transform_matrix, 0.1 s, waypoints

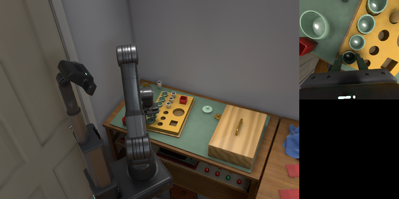R 284 327 69, 2 6 -100, 93 -36 0, 43. Base. Camera -276 -917 1445, 31 68 -66, 87 -49 -9
matrix: 0.363 0.932 0.022 0.284 0.930 -0.363 0.060 0.327 0.064 -0.001 -0.998 0.069; gripper: 0.043
base: 0.000 0.000 0.000

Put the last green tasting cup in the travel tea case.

matrix: 0.353 0.935 0.023 0.284 0.933 -0.354 0.059 0.327 0.063 0.000 -0.998 0.069; gripper: 0.057
